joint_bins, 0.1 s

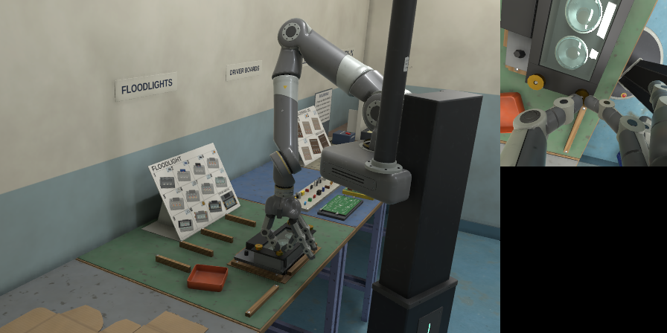R joints -5 59 29 141 69 -34 114, 279 174 115, 0 -1 -100, -77 -64 1, 2, tips 0 -14 176, 30 101 174, 0 11 179, -30 101 174. Torso joints 988. Base. Camera -789 1114 830, 76 -57 -31, -59 -81 4

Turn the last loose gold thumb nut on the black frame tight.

134 131 133 127 134 125 161 0 128 124 131 128 132 125 128 134 132 128 128 128 128 128 128 128
